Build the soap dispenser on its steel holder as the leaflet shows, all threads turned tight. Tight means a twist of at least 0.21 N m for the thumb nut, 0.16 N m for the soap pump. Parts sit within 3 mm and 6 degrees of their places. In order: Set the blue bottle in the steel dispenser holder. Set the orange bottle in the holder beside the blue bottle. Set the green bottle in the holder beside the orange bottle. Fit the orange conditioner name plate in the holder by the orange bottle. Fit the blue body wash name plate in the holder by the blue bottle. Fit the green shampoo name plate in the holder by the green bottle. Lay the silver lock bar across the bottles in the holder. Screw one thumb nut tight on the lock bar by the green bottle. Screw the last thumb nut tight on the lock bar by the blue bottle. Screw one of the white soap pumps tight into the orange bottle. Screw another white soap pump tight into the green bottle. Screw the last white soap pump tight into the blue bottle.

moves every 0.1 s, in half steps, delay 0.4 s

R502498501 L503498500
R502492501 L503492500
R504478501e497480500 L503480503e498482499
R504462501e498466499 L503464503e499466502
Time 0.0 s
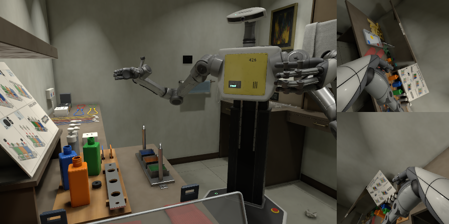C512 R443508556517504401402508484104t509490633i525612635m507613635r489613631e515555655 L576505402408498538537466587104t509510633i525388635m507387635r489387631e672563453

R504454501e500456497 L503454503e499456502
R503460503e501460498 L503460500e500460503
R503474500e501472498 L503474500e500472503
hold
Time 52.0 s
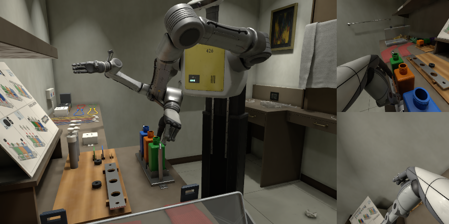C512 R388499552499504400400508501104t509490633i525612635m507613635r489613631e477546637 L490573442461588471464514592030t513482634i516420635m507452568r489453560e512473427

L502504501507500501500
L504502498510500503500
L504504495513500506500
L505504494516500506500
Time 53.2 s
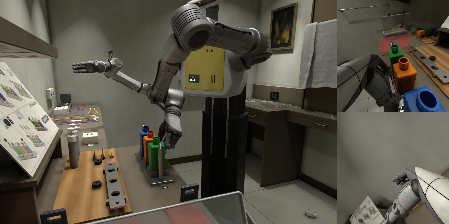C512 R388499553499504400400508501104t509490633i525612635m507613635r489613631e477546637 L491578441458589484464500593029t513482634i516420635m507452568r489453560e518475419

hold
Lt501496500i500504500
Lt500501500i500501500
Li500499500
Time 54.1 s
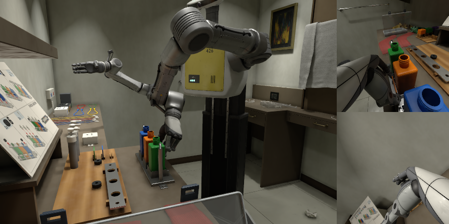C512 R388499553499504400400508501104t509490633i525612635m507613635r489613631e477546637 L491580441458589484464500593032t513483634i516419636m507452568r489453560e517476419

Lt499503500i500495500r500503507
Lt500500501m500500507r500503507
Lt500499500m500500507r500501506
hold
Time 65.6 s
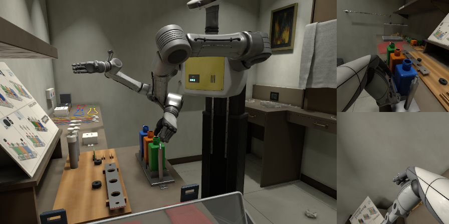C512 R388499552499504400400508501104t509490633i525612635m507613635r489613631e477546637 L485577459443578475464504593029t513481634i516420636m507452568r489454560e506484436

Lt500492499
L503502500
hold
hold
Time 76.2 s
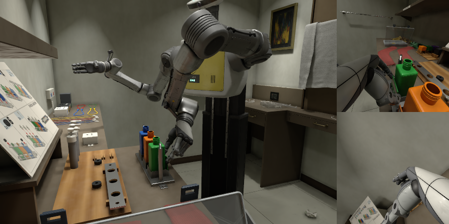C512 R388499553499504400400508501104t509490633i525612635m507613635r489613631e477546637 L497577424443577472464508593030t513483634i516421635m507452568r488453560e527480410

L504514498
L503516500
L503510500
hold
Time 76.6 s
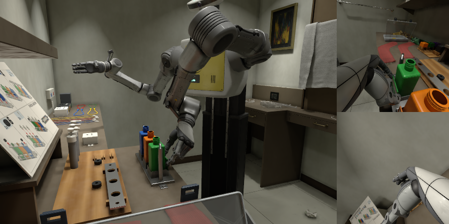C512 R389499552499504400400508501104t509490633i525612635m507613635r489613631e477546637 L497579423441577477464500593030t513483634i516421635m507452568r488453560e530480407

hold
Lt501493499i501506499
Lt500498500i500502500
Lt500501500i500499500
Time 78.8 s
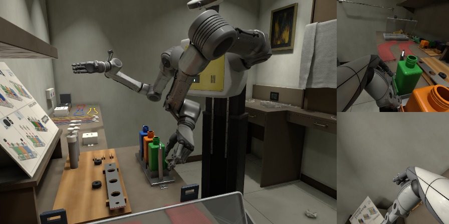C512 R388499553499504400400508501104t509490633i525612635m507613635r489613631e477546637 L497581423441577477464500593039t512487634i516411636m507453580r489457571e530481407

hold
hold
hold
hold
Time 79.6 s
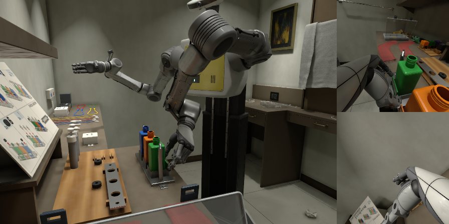C512 R388499553499504400400508501104t509490633i525612635m507613635r489613631e477546637 L497581423441577477464500593039t512487634i516411636m507453580r489457571e530481407

L528466510e503476500
L541448516e504464501
L547440518e508456496
L550436518e511460499
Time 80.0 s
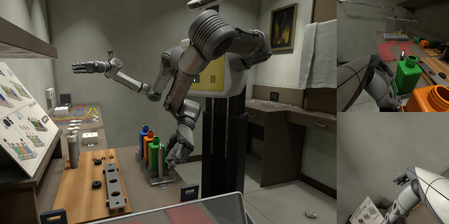C512 R388499553499504400400508501104t509490633i525612635m507613635r489613631e477546637 L497581423441577477464500593039t512487634i516411636m507453580r489457571e530481407

L548438517e510456498
L540452515e495458512
L528464510e484458523
L516482506e485472518
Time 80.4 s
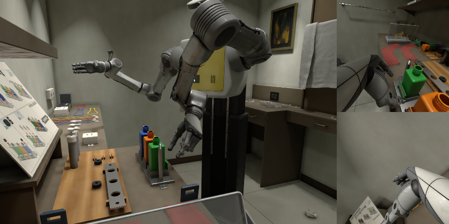C512 R389499553499504400400508501104t509490633i525612635m507613635r489613631e477546637 L506568427441577477464500593039t512487634i516411636m507453580r489457571e532472406

hold
hold
hold
hold
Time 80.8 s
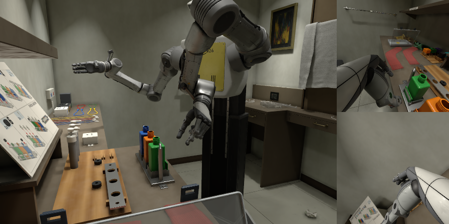C512 R389499553499504400400508501104t509490633i525612635m507613635r489613631e477546637 L512561429441577477464500593039t512487634i516411636m507453580r489457571e531466408

hold
Lt500502500i501497500m500500504
Lt498509501i504489501m499494524
Lt497517500i505485501m498470547
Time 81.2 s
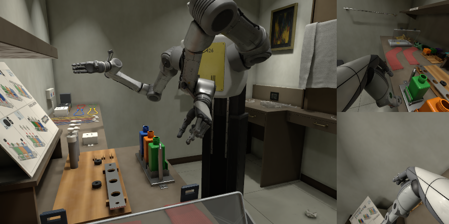C512 R389499552499504400400508501104t509490633i525612635m507613635r489613631e477546637 L512561429441577477464500593039t512487634i516411636m507453580r489457571e530465409

Lt497519499i506481499m497443547
L503498500t498513498i506487498m498443527
Lm503466506
Lm503485500
Li501499500
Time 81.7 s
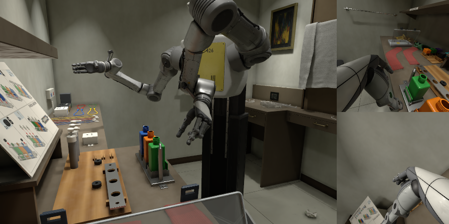C512 R388499553499504400400508501104t509490633i525612635m507613635r489613631e477546637 L512561429441578477464500593078t510504635i521394636m504425628r489457571e530465409

hold
L506500499501498498500
L517504498505490497500e505496497
L531510497514478493500e513488490
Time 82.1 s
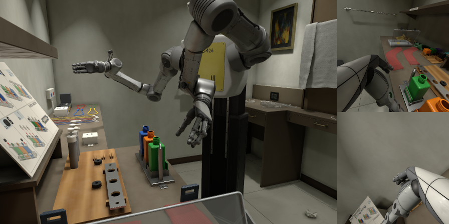C512 R388499553499504400400508501104t509490633i525612635m507613635r489613631e477546637 L512561429441577477464500593104t509510633i525389635m507388635r489457571e530464409

L543514499522464489500e520484488
L555514506529452487500e527478486
L560512519536440488500e534476484
L559508536542430491500e541472479
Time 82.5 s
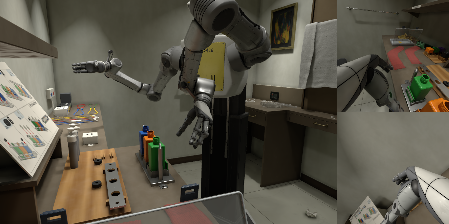C512 R388499553499504400400508501104t509490633i525612635m507613635r489613631e477546637 L515562429445580476457497590104t509510633i525388635m507387635r489457571e532464408

L549500554548418493500e546466479
L530492570551410498500e551468480
L503480583551404504500e555468478
L477468587550400508500e556472479
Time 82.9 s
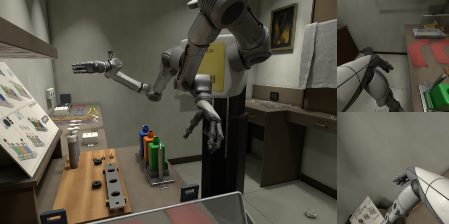C512 R388499553499504400400508501104t509490633i525612635m507613635r489613631e477546637 L526565432459588476429485569104t509510633i525388635m507387635r489457571e536461406

L448456581551400511500e558474481
L428448568547404513500e557476482
L417442550541412516500e554480485
L417444535534424515500e546488486
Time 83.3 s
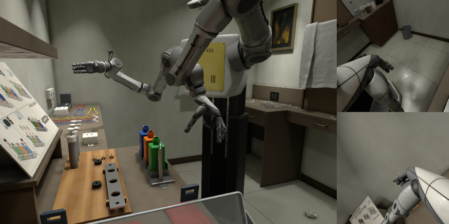C512 R388499553499504400400508501104t509490633i525612635m507613635r489613631e477546637 L529562449471595487405471495104t509510633i525388635m507387635r489457571e548453402

L425450518528438513500e539492488
L441460508522454511500e529496490
L463474501514472509500
L486486501506488505500
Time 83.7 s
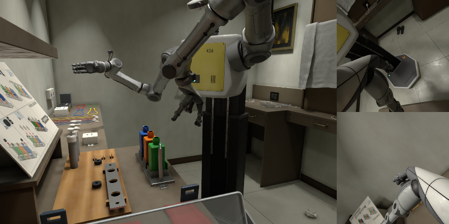C512 R388499553499504400400508501104t509490633i525612635m507613635r489613631e477546637 L515552460469595494427472437104t509510633i525388635m507387635r489457571e555449400

hold
hold
hold
L502498501
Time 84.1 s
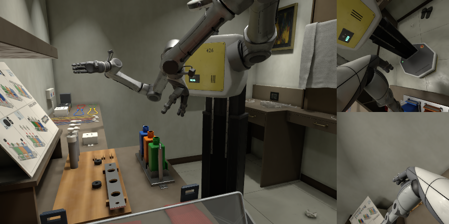C512 R388499552499504400400508501104t509490633i525612635m507613635r489613631e477546637 L504545461465594496450478416104t509510633i526388635m507387635r489457571e561447398

L495496503504494501500
L477492509510482503500e500508497
L454488514517466504500e498510496
L430480515526452506500e497516495
L407474506533436507500e499524492
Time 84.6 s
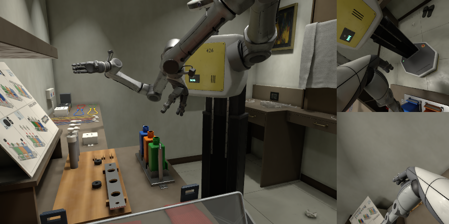C512 R388499553499504400400508501104t509490633i525612635m507613635r489613631e477546637 L503545462465594497451479415104t509510633i526388635m507387635r489457571e561447398

L387472486536422507500e502528488
L373474459537410505500e500534487
L367480428537400502500e502538486
L374490395535392498500e504540485
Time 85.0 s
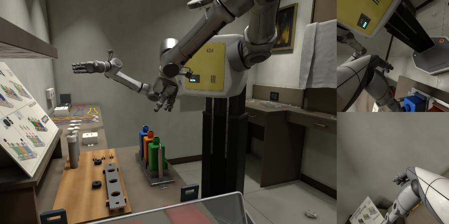C512 R388499553499504400400508501104t509490633i525612635m507613635r489613631e477546637 L492542465463593500475490404104t509510633i525388635m507387635r489457571e561449397

L391508365534386494500e504544485
L418526343530386489500e507542485
L449544333526390485500e506542487
L484560338521398478500e505540488
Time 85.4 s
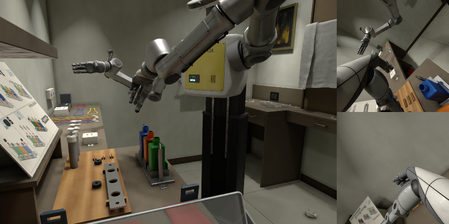C512 R388499553499504400400508501104t509490633i525612635m507613635r489613631e477546637 L462537451464593499549518414104t509510633i526388635m507387635r489457571e560456395

L508564356518406476500e503538490
L529564378515420476500e502534491
L538558407511436478500e504528493
L538544433508450481500e501520496
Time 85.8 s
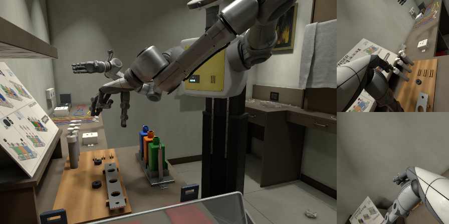C512 R388499552499504400400508501104t509490633i525612635m507613635r489613631e477546637 L450546418479598495595520477104t509510633i525388635m507387635r489457571e561462393

L530530460504466485500e500516497
L517514480501484493500e498510499
Le497504500
hold
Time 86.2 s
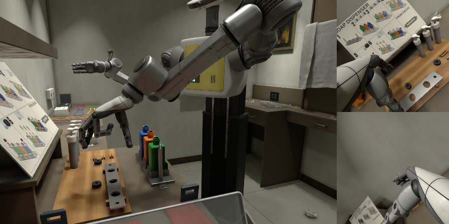C512 R388499552499504400400508501104t509490633i525612635m507613635r489613631e477546637 L456557399495600499598505521104t509510633i526388635m507387635r489457571e562467392

hold
hold
L503520500t501495500i500504500m500504500
L503544500t501491500i500508500m500507500
L503566500t502489500i500510500m500510500
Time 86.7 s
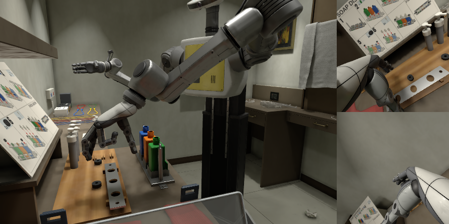C512 R388499553499504400400508501104t509490633i525612635m507613635r489613631e477546637 L459560396500600500595500532104t509510633i526388635m507387635r489457571e562469391

L503572500t502490500i500509500m500511500
L504572501t502490500i500510500m500511500e490562499
L504566501t502490500i500510500m500511500e489554501
L503554500t502489500i500511500m500510500e490550502
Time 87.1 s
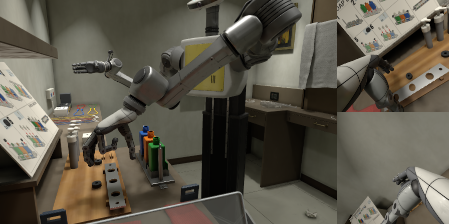C512 R388499553499504400400508501104t509490633i525612635m507613635r489613631e477546637 L459568396500600500595500532089t510501633i525396635m507394635r489457571e562476390

L503542500t501495500i500506500m500510500
L502522501t501496501i500505500m500505500
Lt500501500i501500500m500501500
L503498500t500496500i500503500m500501500r500500499
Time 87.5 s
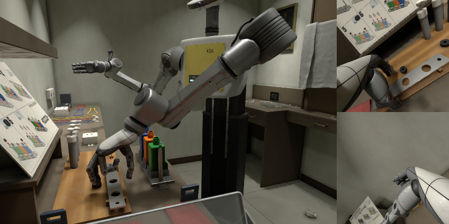C512 R388499553499504400400508501104t509490633i525612635m507613635r489613631e477546637 L459581395500600500595500532066t512490633i525408635m507407635r489457571e560485390

Lt500499500i500501500r500500501
Lm500501500r500500501
Lt500496500i500503500m500503500r500500499
Lt500497500r500500499
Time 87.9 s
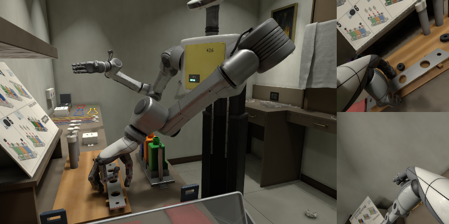C512 R388499552499504400400508501104t509490633i525612635m507613635r489613631e477546637 L459585395500600500595500532056t513486634i526413635m507413635r489457571e560490391

Lt501495500i500506500m500506500
Lt501493500i500508500m500508500r500500501
Lt502490500i500510500m500510500
Lt500498500i500501500m500501500
Lt501485496i499507498m500506497r500500498
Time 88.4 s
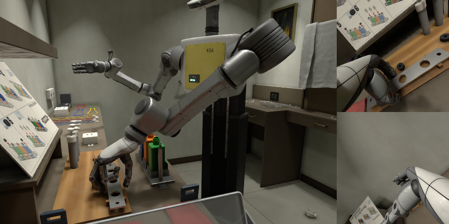C512 R388499552499504400400508501104t509490633i525612635m507613635r489613631e477546637 L459585395500600500595500532048t513481634i526417635m507417635r489457571e560491390

Lt503468489i498515496m500514494r500500497
L502498501t505457482i498522493m499521491r500500497
Lt504460483r500500497
Lt505458482i497524492m499524491r500500497
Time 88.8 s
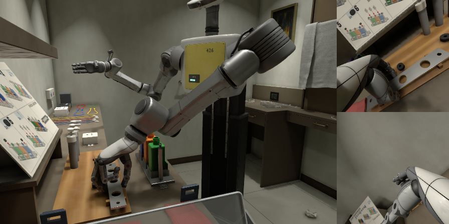C512 R388499553499504400400508501104t509490633i525612635m507613635r489613631e477546637 L459585395500600500595500532035t514475634i526424635m507424635r489457571e560491390

Lt505458482r500500497
Lt505458481m499523491r500500497
Lt504459482i497522493m498521491r500499497
L503486500t504463485i498519494m499519492r500499497
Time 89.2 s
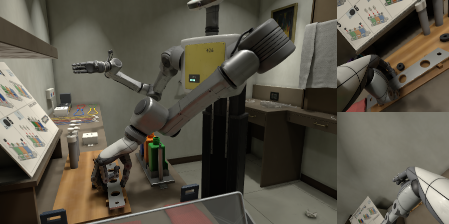C512 R388499553499504400400508501104t509490633i525612635m507613635r489613631e477546637 L459585396500600500595500532031t515472633i526425635m507424634r489457567e560491391

L503466500t503465487i498519495m500518493r500499497
L506440505t503466488i499518495r500499498
L513418516t503467488m499517494e506430499
L524408530t502468489i498517495m499516494r500498499
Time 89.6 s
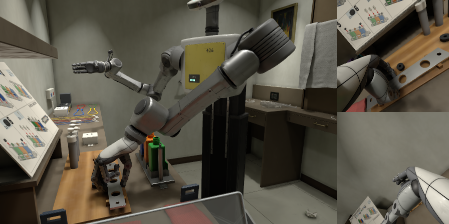C512 R388499553499504400400508501104t509490633i525612635m507613635r489613631e477546637 L459585396500600500595500532031t515473634i525425635m506425635r489456563e560491391

L535412545t502469490i498516496
L545422558t502470490i498515496m499515495
L552432569t502470490
L555442575t502471490e527452502
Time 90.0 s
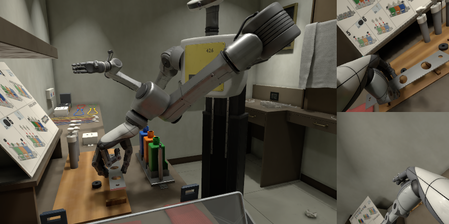C512 R388499553499504400400508501104t509490633i525612635m507613635r489613631e477546637 L461570399500600500595501532032t515473634i526425635m507425635r489454561e563478390

L558450580t502470490
L560462581t503467488i497516495m499516494
L561474582t503466488i497517495m499517494
L555492575t503466487
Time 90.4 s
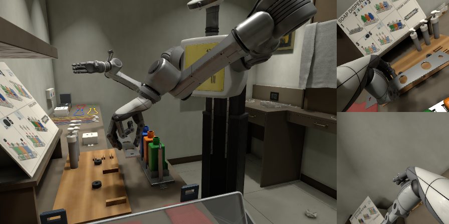C512 R389499552499504400400508501104t509490633i525612635m507613635r489613631e477546637 L471556412499600499595501532032t515473634i526425635m507425635r489453560e571468389

L542510556t503465487i498518494m499518493e496512499
L526518535t503465487
L513512516t503465487
Lt503465487
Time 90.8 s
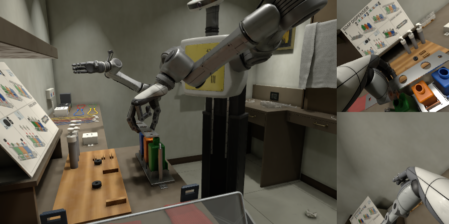C512 R389499553499504400400508501104t509490633i525612635m507613635r489613631e477546637 L482550428499600499595501532032t515473634i525425635m507425635r489453560e575466389

Lt503465487
Lt503465487
L503502500501498498500t503465487
L501510498500496497500t503465487
